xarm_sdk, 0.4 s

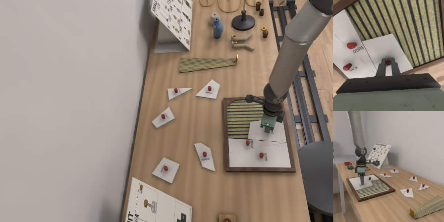R 380 46 33, 0 0 -100, -35 -94 0, 14. Base. Camera 552 694 1062, 19 -58 -80, -98 -8 -17
arm.set_servo_cartesian([379.7, 45.8, 32.8, 179.9, -0.3, -20.5])
arm.set_gripper_position(110)
base.move(0.0, 0.0, 0.0)

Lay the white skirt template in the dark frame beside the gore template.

arm.set_servo_cartesian([380.0, 46.4, 32.5, 179.9, -0.3, -20.5])
arm.set_gripper_position(295)
base.move(0.0, -0.1, 0.0)
